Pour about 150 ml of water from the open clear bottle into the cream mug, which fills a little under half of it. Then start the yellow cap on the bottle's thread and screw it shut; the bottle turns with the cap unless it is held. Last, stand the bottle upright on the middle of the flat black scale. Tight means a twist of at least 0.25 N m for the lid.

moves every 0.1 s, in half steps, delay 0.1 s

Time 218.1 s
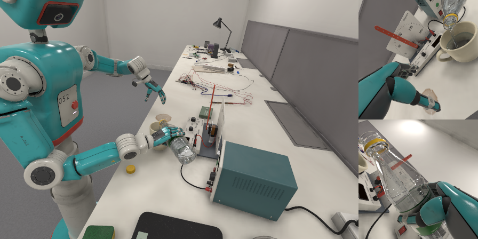C532 R505592373573560534552420530053t513500582i513563583m502562583r492563581l481569567e422594335 L481586430500600500401500513063t510508581i514431582m503430583r492430580l481431568e428565470

hold
hold
hold
hold
hold
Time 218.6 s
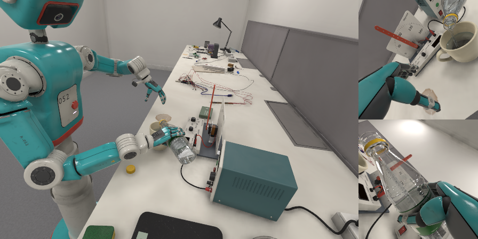C532 R505592373573560534552420530053t513500582i513563583m502562583r492563581l481569567e422594335 L481586430500600500401500513063t510508581i514431582m503430583r492430580l481431568e428565470

hold
hold
hold
hold
hold
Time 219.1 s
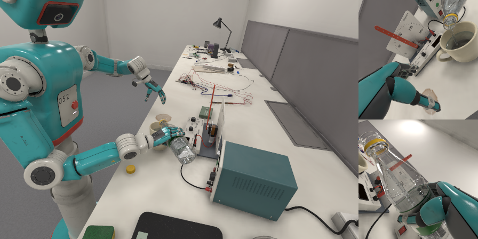C532 R505592373573560534552420530053t513500582i513563583m502562583r492563581l481569567e422594335 L481586430500600500401500513063t510508581i514431582m503430583r492430580l481431568e428565470

hold
hold
hold
R498498499501500502500
R496504499511500507500
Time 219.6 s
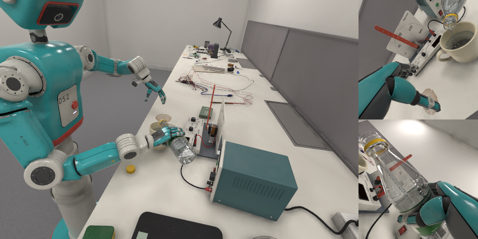C532 R505592373572560534552420530053t513500582i513563583m502562583r492563581l481569567e422594335 L481586430500600500401500513063t510508581i514431582m503430583r492430580l481431568e428565470

R496512499520500511500
R496518501527500515500
R495520504532500518500
R493518506534502517500
R492512507532500516500
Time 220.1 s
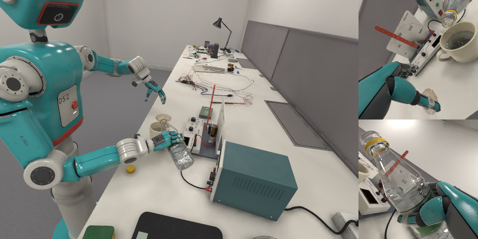C532 R504596374565560547562422513053t513500582i513563583m502562583r492563581l481569567e421594336 L481586430500600500401500513063t510508581i514431582m503430583r492430580l481431568e428565470

R492494500530498516500 L498498494496500501500
R494476493528496517500 L500500485490498503500
R495470491528494519500 L503502474481496506500
R495470489530492518500 L507502460473496508500
R495470489530494518500e508494485 L508500441469498509500
